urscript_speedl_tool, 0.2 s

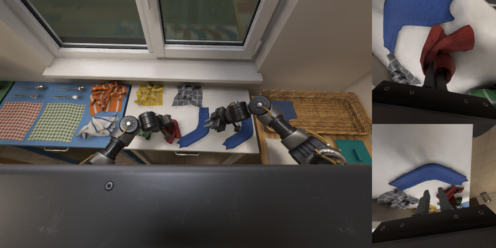R 111 713 344, -52 84 15, -28 0 -96, 21. L -91 763 363, 34 87 35, -85 44 -29, 4. Base. Head 0 64. Camera 1604, 0 90 44, 100 0 0

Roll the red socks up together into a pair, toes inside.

speedl(in_tool([0.005, -0.003, -0.007, -0.02, -0.04, -0.03]), a=5) # right
rq_move(198) # right
speedl(in_tool([-0.013, -0.003, 0.001, 0.04, -0.05, 0.74]), a=5) # left
rq_move(244) # left
set_base([0.000, 0.000, 0.00])
set_head([0.00, 0.00])
